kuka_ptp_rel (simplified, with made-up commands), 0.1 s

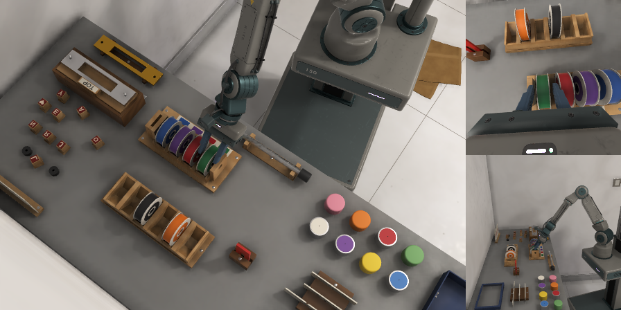R joints 61 31 42 121 -86 11 -114, 559 -214 94, 55 -12 -83, -22 -98 0, 37. Torso joints 467. Camera 1047 51 1437, -35 -14 -93, -40 92 1

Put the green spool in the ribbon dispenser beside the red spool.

PTP_REL {A1 0.01, A2 0.03, A3 0.03, A4 -0.02, A5 0.04, A6 0.03, A7 -0.05}
GRIP(37.5)
